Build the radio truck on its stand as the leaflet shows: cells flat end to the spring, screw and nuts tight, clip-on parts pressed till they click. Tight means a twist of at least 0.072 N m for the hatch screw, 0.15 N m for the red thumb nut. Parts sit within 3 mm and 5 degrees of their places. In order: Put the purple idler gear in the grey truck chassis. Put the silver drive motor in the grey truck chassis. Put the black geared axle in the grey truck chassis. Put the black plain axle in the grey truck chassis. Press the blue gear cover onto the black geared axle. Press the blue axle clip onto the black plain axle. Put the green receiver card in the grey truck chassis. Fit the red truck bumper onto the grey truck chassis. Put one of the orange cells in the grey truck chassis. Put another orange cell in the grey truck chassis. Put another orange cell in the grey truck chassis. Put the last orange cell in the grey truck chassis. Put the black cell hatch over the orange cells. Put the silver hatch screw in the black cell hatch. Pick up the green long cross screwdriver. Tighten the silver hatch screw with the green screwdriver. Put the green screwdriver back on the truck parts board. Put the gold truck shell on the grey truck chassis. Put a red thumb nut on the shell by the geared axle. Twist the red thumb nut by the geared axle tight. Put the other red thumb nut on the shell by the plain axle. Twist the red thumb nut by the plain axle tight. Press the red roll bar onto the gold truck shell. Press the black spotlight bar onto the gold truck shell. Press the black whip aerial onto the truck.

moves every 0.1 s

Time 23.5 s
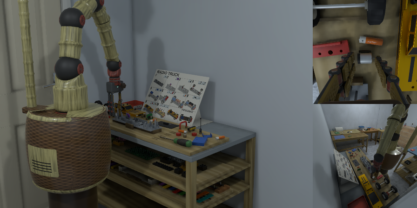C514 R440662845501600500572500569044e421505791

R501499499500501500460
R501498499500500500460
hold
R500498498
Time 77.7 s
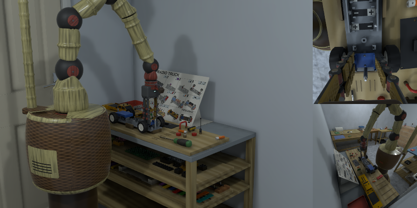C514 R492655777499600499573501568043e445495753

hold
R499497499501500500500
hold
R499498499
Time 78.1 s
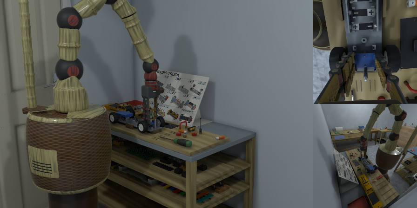C514 R492655777499600500573501568043e445495753

R498500500
hold
hold
R499500500500500500510
R499500500500500500505
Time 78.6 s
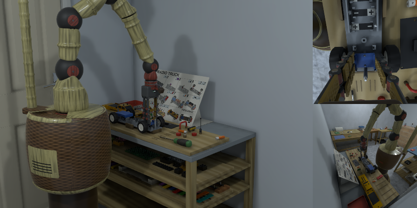C514 R492655777499600499573501568043e445495753

hold
hold
hold
hold
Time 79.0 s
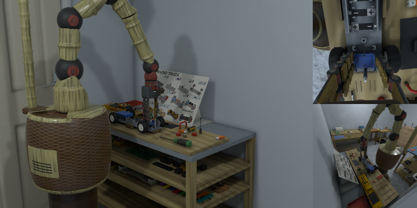C514 R492655777499600500573501568048e446495753

R498497499
R498490499
R499481501500501500500
R498473510500508500500
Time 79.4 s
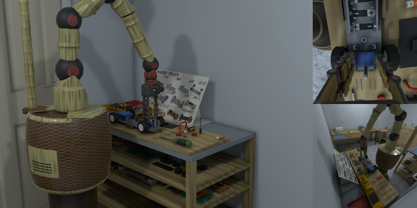C514 R492652777499600500574501568048e443493752

R497472520500517500468
R497481532500526500500
R497493540500532500500
R497502544500535500500
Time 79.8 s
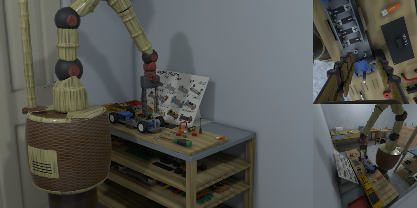C514 R491644789499600499592501539047e439491755

R497504544501536500500
R496505543501536500500
R496505543501536499500
R496505544501537499500
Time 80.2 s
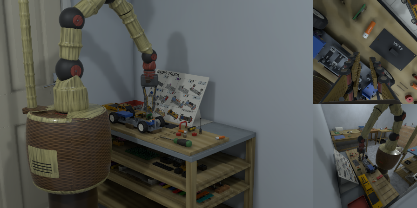C514 R490647807500600499599500489016e441495765

R496505544501537499500
R496506543501536500500
R497507541501534500500
R497508533501527500500
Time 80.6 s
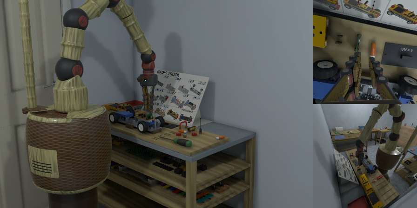C514 R489650825500600499581500442016e442500776

R498508524501520500500
R499504512501511500500
hold
hold
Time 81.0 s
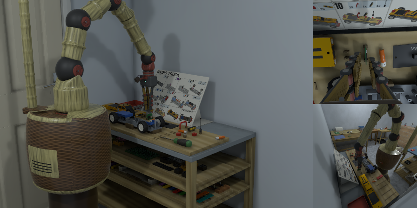C514 R488652832500600499569500427016e443503780

hold
hold
hold
R500499500
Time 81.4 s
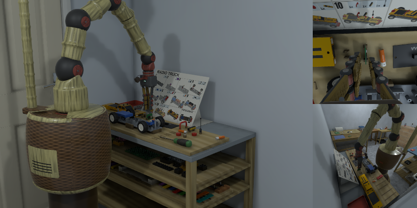C514 R488652832500600500569500428016e443503780

R501499499
R501499499
R500499499
hold
hold
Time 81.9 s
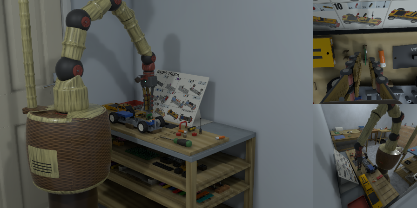C514 R489652832500600500569500428016e443503780

R500504499
R500510499
R500515498501500501500
R500515498
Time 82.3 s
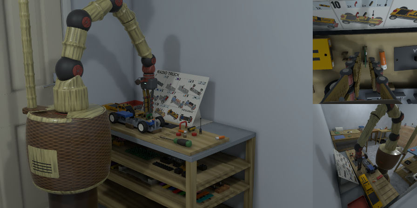C514 R489656832499600500569501428016e445506782

R500513498
R499510499
R499505499
hold
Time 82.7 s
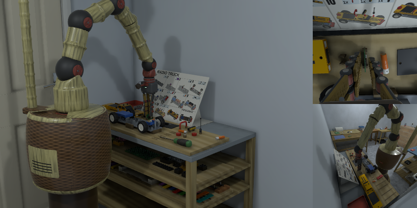C514 R489661832499600501569501428016e447508783

hold
R500498500500500500484
hold
hold
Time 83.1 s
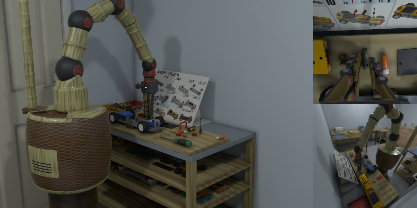C514 R489661832499600501569501428016e447509783

hold
hold
hold
hold
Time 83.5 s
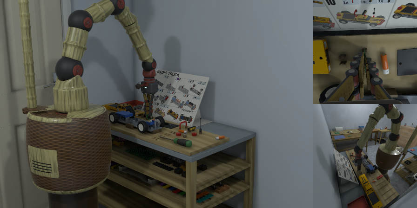C514 R489661832499600501569501428001e447509783

hold
hold
hold
R499490499
R499480496
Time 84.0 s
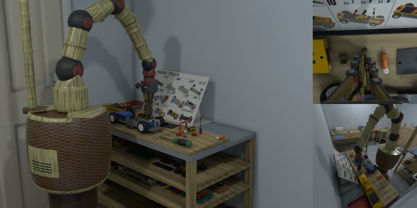C514 R489661832499600501569501428001e447508783

R499474485
R498475470499500502500
R499481455497501503500
R499488446496501503500
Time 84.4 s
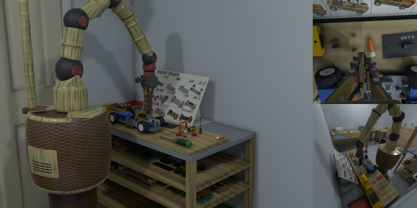C514 R489651821497600500569502427001e444500774

R498493441496500503500
R498494441496500503500
R498494441496500503500
R498496444496500502500
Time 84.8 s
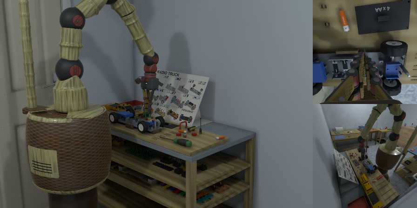C514 R488649794492600495569502427001e443495763

R498498454496500502500
R499500467
R499501482497500501500
hold
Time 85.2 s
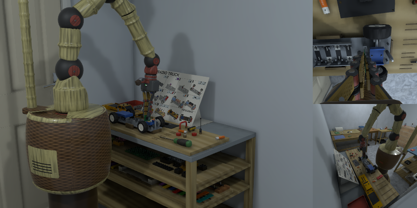C514 R488649783490599492568501427001e444494757

hold
hold
hold
hold
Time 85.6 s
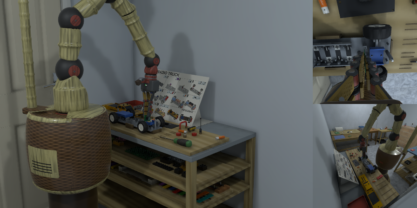C514 R488649783491599491568500427001e444494757

hold
R499498499
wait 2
R499501499
R499504499
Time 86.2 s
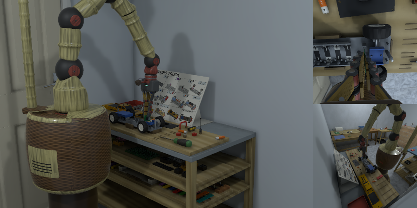C514 R488649783491599491568500427001e444494757

R499504499
R499503500
R500502500501500499500
R500502500502500498500
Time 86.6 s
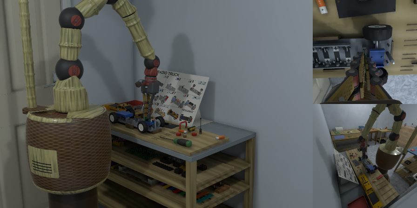C514 R488651783491599492568500427001e445495758

R498502499505500494500
R496504497508500491500
R495506497
R497507498
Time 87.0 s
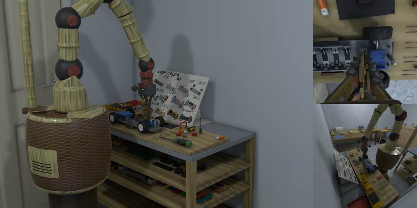C514 R487654782500600500568500427001e442494755

R499508500500500500500
R500506500
R499502499
hold
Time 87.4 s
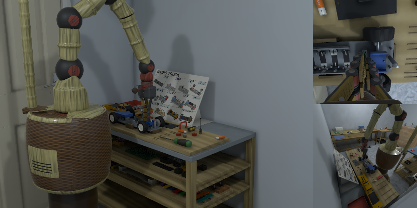C514 R487656782500600500568500427001e444495756

hold
R499499500500500500510
R499499500500500500504
hold
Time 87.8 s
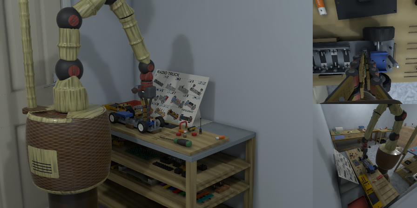C514 R487656782500600500568500427004e444495756

hold
hold
hold
hold
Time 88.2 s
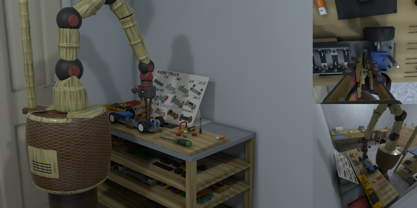C514 R487656782500600500568500427010e444495756

hold
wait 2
R499491499
R498481500500501500500
R491471507500505500500
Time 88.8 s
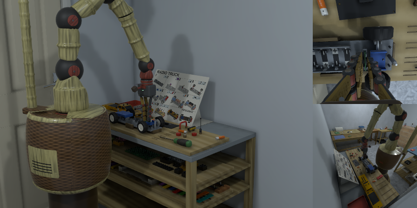C514 R487653782500600500568500427010e441493754

R480469515500511500540
R469476525500519500540
R461487532500524500540
R457497535500526500540
